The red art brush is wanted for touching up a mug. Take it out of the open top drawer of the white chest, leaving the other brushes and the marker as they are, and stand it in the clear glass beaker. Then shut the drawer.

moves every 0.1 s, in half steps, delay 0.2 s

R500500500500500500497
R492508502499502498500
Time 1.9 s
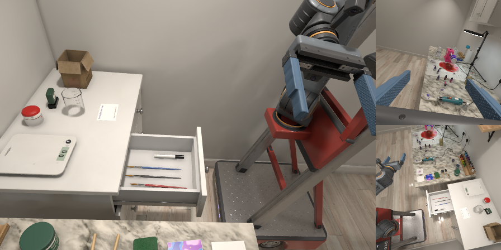C542 R566559324491526404401488506128e643538470

R479522506501506496491
R461540509504512493500
R444556513505518488492
R432570518505522486500
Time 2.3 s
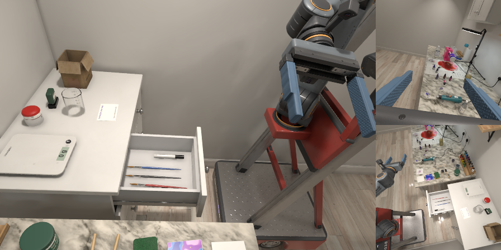C542 R563562325489527404401490509119e643538470

R425578521505524486492
R424584525506526484500
R427586530506526484493
R431584535506526486500
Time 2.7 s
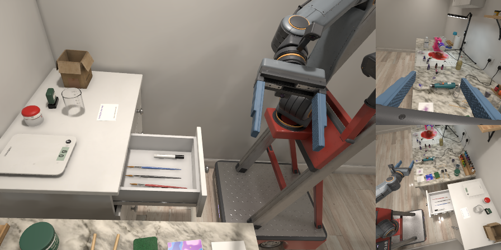C542 R548577329477532408403500524103e641537466

R434588539508526485492
R439586542508526485500
R440588545508526485492
R442590547508526485500
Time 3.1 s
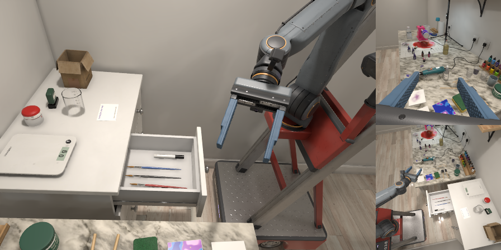C542 R534595337465539415410510542088e637536461

R443590549508528485492
R445590550508526485500
R448588552510526485493
R448590554510526485500
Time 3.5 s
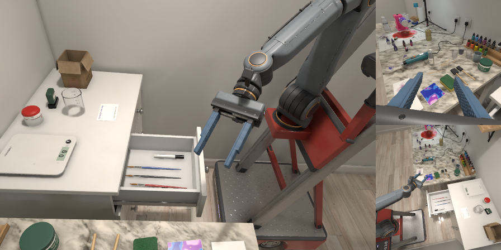C542 R522614347454548425421517559072e632536457

R448590554511526487492
R449592555511526487500
R451590555511526487492
R451590555510526485500
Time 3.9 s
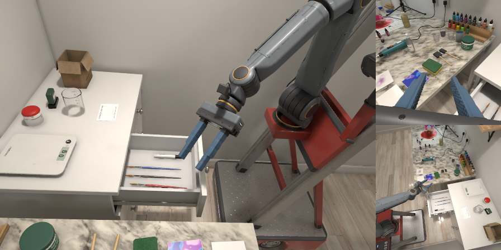C542 R510633358448558438435520573057e624536451

R453590554510526485493
R453590554513526486500
R454588552513524488494
R455586548513524488500
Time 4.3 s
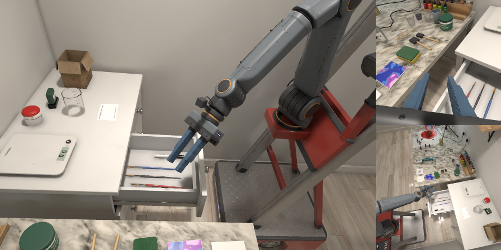C542 R500653370444568453452521586042e612537445

R457588547513526488496
R461586540513526488500
R464586535513526488500
R467584524516526489500
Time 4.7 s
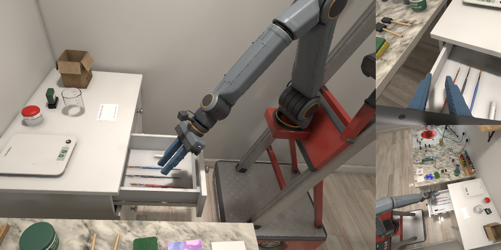C542 R491672381444577469470516594032e598541438

R472582512518526489500
R478572504516526491500
R482562503514522492500
R488546501511516495500
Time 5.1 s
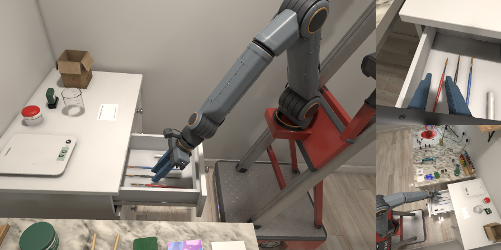C542 R484690385447584489490507599032e583549429

R494530500507510496500
R498512499504506499500
hold
R500500500
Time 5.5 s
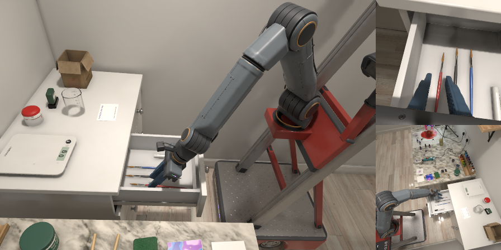C542 R482699385450587500501500600032e576556421

hold
hold
R499502502
R495504504
R493508504
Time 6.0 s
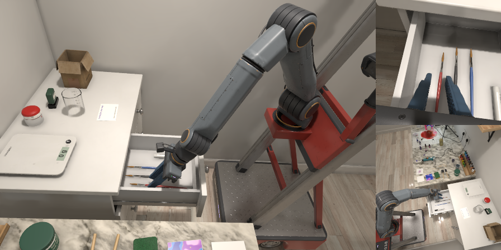C542 R482699385450587501501500600032e575557420

R493508504
R495508505
R495506505498500501500
R497506503
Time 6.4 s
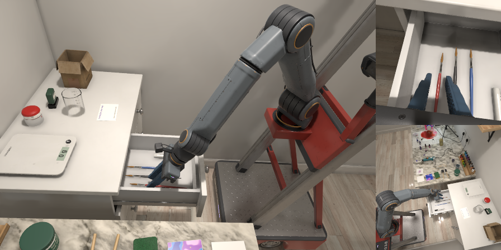C542 R481700386450587501501500600032e574558420

R497506503
R498508501
R498510501
R500510500
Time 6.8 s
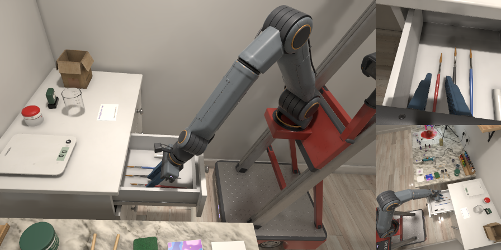C542 R480702387450586500501500600032e573558420

R500510500
R500510500
R500510500
R500508500
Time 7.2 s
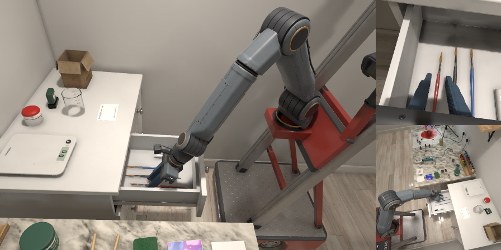C542 R480704387450586500501500600032e571559420

R500506500
R500506500
R501506502
R500500500
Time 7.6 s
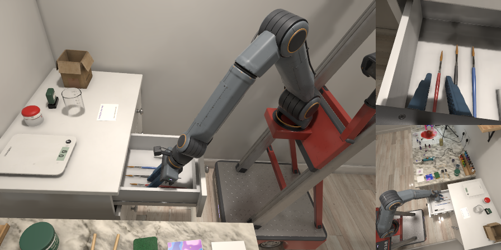C542 R480706387450586500501500600032e570560419

hold
hold
hold
hold
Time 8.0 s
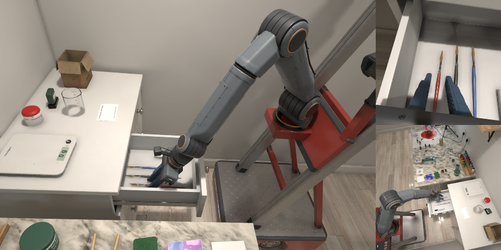C542 R480706386450586500501500600032e570560419

hold
R501500502500500500468
hold
hold
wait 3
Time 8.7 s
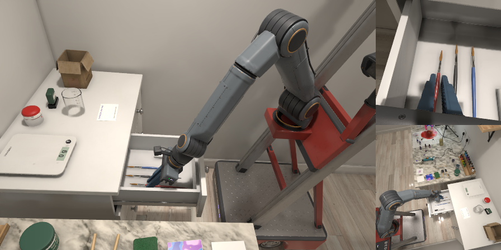C542 R480706387450586500501500600008e570560419

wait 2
R505480503
R508458508499500502500
R508432514498500507500
R505416519497502511500
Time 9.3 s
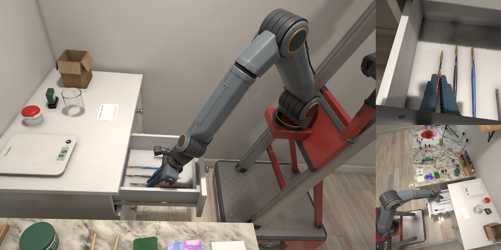C542 R480704387450586500501500600008e571559420

R502398522500502516500
R496390524501502520500
R490386525504502522500
R487384522504500524500
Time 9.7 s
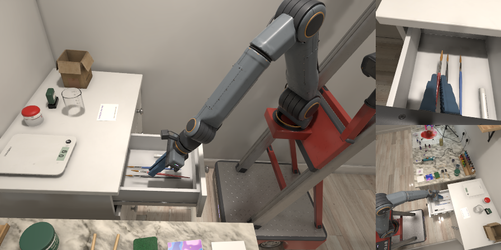C542 R482687391443582499502502600008e583550427

R484384517507500527500
R478382516508500531500
R462390521507504533500
R444398530506508531500
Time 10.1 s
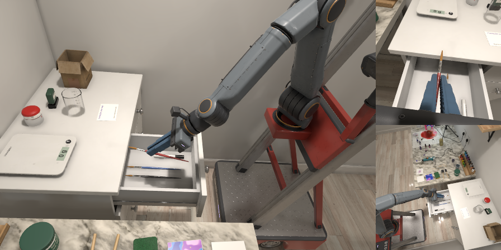C542 R479662395429571502502499600008e597542435

R428412540504510528500
R421424546502512524500
R417432552502514522500
R413436553501514520500
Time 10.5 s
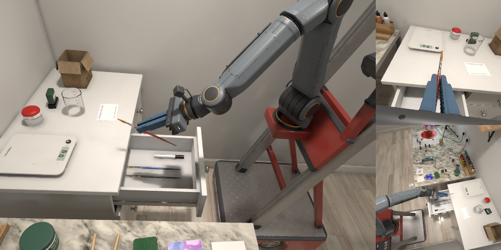C542 R468640402416554508507495600008e602540438

R418444549501512520500
R427452545501512518500
R445462534500508515500
R463474523500506508500
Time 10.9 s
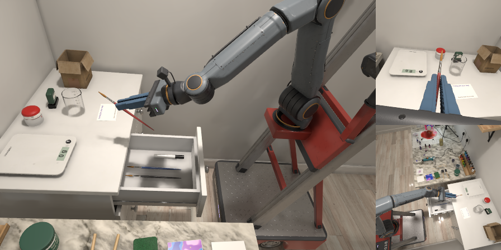C542 R451627413410541517517496598008e595542438

R482486511
R495496504501500502500
hold
hold
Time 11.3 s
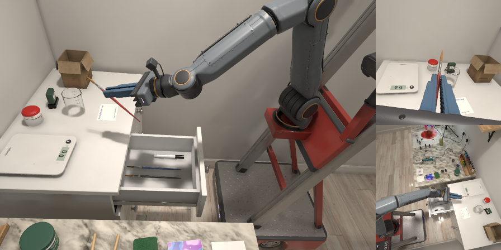C542 R442621418409535522522497597008e591544438

R486496508501502504500
R466490520503506510500
R447484533506508513500
R434476541507508517500
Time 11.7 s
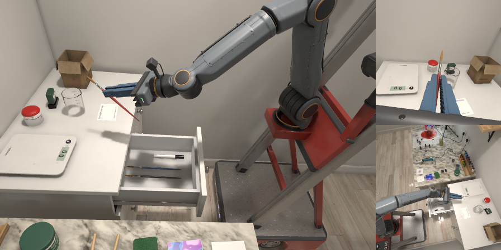C542 R441620419408533522522497597008e590544438

R419474551508508523500
R409470556509510526500
R404468559510510528500
R404466557508508531500
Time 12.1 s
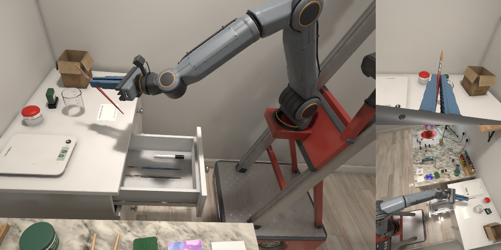C542 R428616427407521529528496596008e580549437

R406470557509506533500
R406470557507504533500
R408476556507504533500
R415486552505504532500
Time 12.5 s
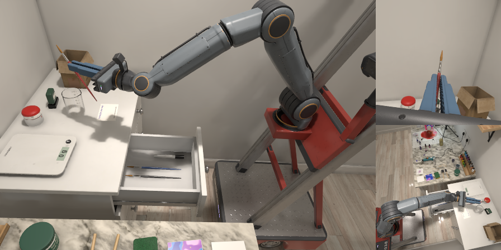C542 R407609440407499536536496593008e563560437

R443518534503502520500
R471546516
R493558504
R502562499498500499500
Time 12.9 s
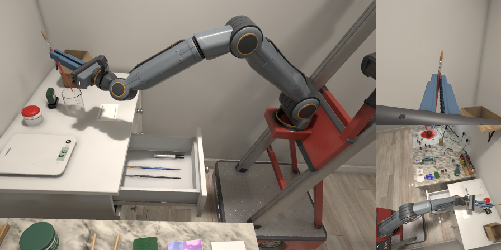C542 R391608451410479538539500592008e548575440

R506562498496500495500
R505560496498500494500
R505556496498500494500
R503548497
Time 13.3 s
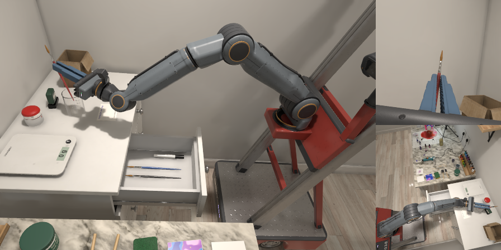C542 R390620451410480538538501592008e543580439

R504532499499500496500
R502520499
R502508499
hold
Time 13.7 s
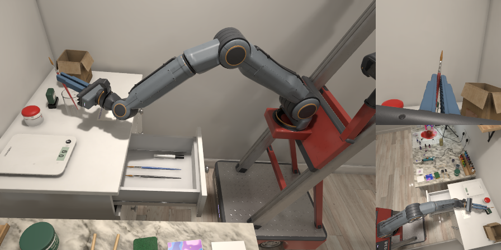C542 R391630451409483538538500592008e542583439

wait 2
R500500500
R500504500
R500506500
R500508500
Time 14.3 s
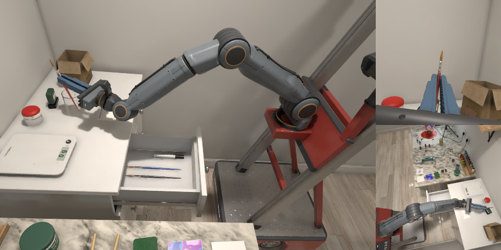C542 R391632451409484538538500592008e541584439

R500506500
R500506500
R500506500
R500500500
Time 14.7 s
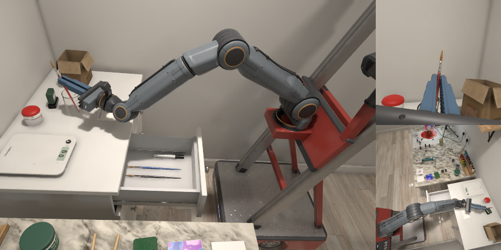C542 R391633451409484538538500592008e541584439

hold
hold
hold
hold
